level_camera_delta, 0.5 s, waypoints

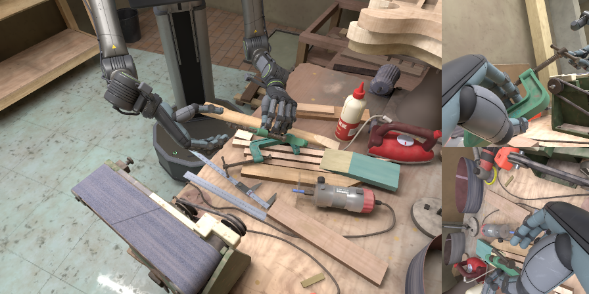R -39 526 545, 94 16 31, 10 72 -68, 54, tips 18 22 148, 25 90 149, 5 96 149, -15 90 145, -33 93 130. L 94 637 625, -31 54 -78, -27 74 61, 20, tips 18 -38 148, 26 -76 149, 5 -75 149, -15 -74 145, -33 -73 129. Camera 1495, -5 75 66, 100 7 0

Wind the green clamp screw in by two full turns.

R484486513406457496503t500497500i500502500m500498500r500502500l500502500 L500498501499500500485t503469488i499517494m500506498r501502499l500500500
